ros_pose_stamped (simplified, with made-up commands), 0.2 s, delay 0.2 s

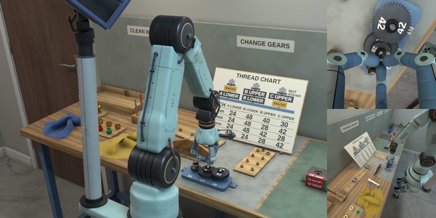R 316 27 74, -1 0 -100, -99 16 1, 8, tips 0 -13 132, 10 5 132, -10 5 132. Base. Camera -774 -639 863, 72 56 -40, 59 -80 -7
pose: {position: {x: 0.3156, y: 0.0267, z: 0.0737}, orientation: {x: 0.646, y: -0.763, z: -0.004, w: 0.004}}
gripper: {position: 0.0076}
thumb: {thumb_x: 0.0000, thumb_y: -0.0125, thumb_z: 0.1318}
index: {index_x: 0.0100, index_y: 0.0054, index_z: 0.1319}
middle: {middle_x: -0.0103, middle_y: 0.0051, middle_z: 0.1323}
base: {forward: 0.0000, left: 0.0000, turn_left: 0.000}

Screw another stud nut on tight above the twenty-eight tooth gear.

pose: {position: {x: 0.3161, y: 0.0268, z: 0.0565}, orientation: {x: 0.648, y: -0.762, z: -0.003, w: 0.003}}
gripper: {position: 0.0000}
thumb: {thumb_x: 0.0000, thumb_y: -0.0105, thumb_z: 0.1299}
index: {index_x: 0.0057, index_y: 0.0034, index_z: 0.1294}
middle: {middle_x: -0.0054, middle_y: 0.0039, middle_z: 0.1293}
